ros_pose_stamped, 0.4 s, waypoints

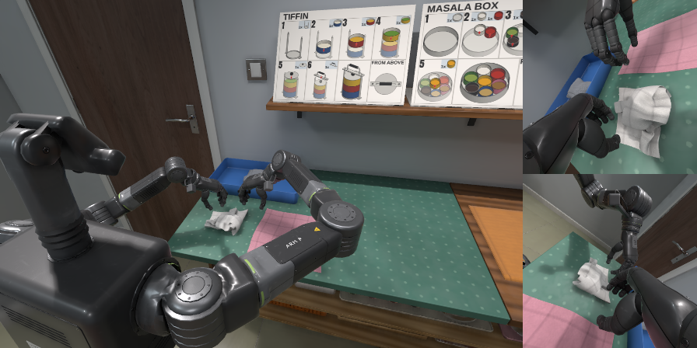R 544 -104 881, 1 10 -99, 5 99 10, 50, tips 15 14 125, 21 79 125, 4 80 125, -13 80 121, -27 81 109. L 551 58 831, 0 0 -100, -74 67 0, 30, tips 15 -26 123, 21 -70 125, 4 -72 125, -13 -73 122, -27 -75 110. Base. Camera -145 -432 1509, 77 32 -55, 34 -94 -7
right_pose: {position: {x: 0.5439, y: -0.1042, z: 0.8814}, orientation: {x: 0.023, y: 0.998, z: 0.051, w: 0.002}}
right_gripper: {position: 0.0500}
right_thumb: {thumb_x: 0.0150, thumb_y: 0.0144, thumb_z: 0.1246}
right_index: {index_x: 0.0209, index_y: 0.0792, index_z: 0.1253}
right_middle: {middle_x: 0.0037, middle_y: 0.0796, middle_z: 0.1250}
right_ring: {ring_x: -0.0126, ring_y: 0.0799, ring_z: 0.1214}
right_little: {little_x: -0.0274, little_y: 0.0814, little_z: 0.1095}
left_pose: {position: {x: 0.5509, y: 0.0585, z: 0.8313}, orientation: {x: 0.406, y: -0.914, z: 0.002, w: 0.000}}
left_gripper: {position: 0.0300}
left_thumb: {thumb_x: 0.0154, thumb_y: -0.0258, thumb_z: 0.1235}
left_index: {index_x: 0.0209, index_y: -0.0700, index_z: 0.1249}
left_middle: {middle_x: 0.0038, middle_y: -0.0717, middle_z: 0.1247}
left_ring: {ring_x: -0.0128, ring_y: -0.0727, ring_z: 0.1220}
left_little: {little_x: -0.0273, little_y: -0.0751, little_z: 0.1095}
base: {forward: 0.0000, left: 0.0000, turn_left: 0.000}

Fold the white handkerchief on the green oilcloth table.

right_gripper: {position: 0.0499}
right_thumb: {thumb_x: 0.0148, thumb_y: 0.0144, thumb_z: 0.1249}
right_index: {index_x: 0.0214, index_y: 0.0793, index_z: 0.1256}
right_middle: {middle_x: 0.0037, middle_y: 0.0797, middle_z: 0.1250}
right_ring: {ring_x: -0.0125, ring_y: 0.0801, ring_z: 0.1212}
right_little: {little_x: -0.0275, little_y: 0.0814, little_z: 0.1095}
left_pose: {position: {x: 0.5461, y: 0.0614, z: 0.8285}, orientation: {x: 0.549, y: -0.836, z: 0.002, w: 0.000}}
left_gripper: {position: 0.0356}
left_thumb: {thumb_x: 0.0146, thumb_y: -0.0214, thumb_z: 0.1248}
left_index: {index_x: 0.0209, index_y: -0.0721, index_z: 0.1250}
left_middle: {middle_x: 0.0039, middle_y: -0.0727, middle_z: 0.1249}
left_ring: {ring_x: -0.0129, ring_y: -0.0727, ring_z: 0.1220}
left_little: {little_x: -0.0272, little_y: -0.0750, little_z: 0.1095}
base: {forward: 0.0001, left: 0.0000, turn_left: 0.000}
